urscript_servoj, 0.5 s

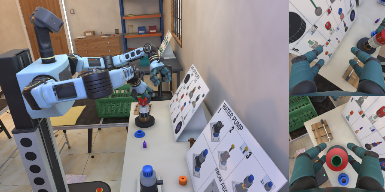R joints 105 27 -105 105 88 -47 113, 493 52 957, 29 48 -83, 85 -53 -1, 48, tips 19 -32 131, 19 32 131, -19 33 131, -19 -33 131. L joints 67 42 -47 75 -90 81 -129, 618 197 984, 26 -55 -79, -90 -44 1, 66, tips 18 41 131, 19 -41 131, -19 -41 131, -19 41 131. Torso joints 643. Base. Camera 449 -1060 1451, 4 91 -40, 100 -7 -7
servoj([1.8359, 0.4720, -1.8274, 1.8280, 1.5432, -0.8204, 1.9776]) # right
rq_move(145) # right
set_thumb([0.019, -0.032, 0.131]) # right
set_index([0.019, 0.032, 0.131]) # right
set_middle([-0.019, 0.033, 0.131]) # right
set_ring([-0.019, -0.033, 0.131]) # right
servoj([1.1753, 0.7287, -0.8212, 1.3058, -1.5733, 1.4204, -2.2579]) # left
rq_move(104) # left
set_thumb([0.018, 0.041, 0.131]) # left
set_index([0.019, -0.041, 0.131]) # left
set_middle([-0.019, -0.041, 0.131]) # left
set_ring([-0.019, 0.041, 0.131]) # left
set_torso([0.643])
set_base([0.000, 0.000, 0.0000])

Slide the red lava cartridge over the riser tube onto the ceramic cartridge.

servoj([1.8064, 0.4684, -1.8487, 1.8307, 1.4961, -0.7934, 1.9972]) # right
rq_move(104) # right
set_thumb([0.019, -0.041, 0.131]) # right
set_index([0.019, 0.041, 0.131]) # right
set_middle([-0.019, 0.037, 0.131]) # right
set_ring([-0.019, -0.036, 0.130]) # right
rq_move(103) # left
set_thumb([0.018, 0.042, 0.131]) # left
set_index([0.019, -0.042, 0.131]) # left
set_middle([-0.019, -0.041, 0.132]) # left
set_base([0.000, 0.000, -0.0001])
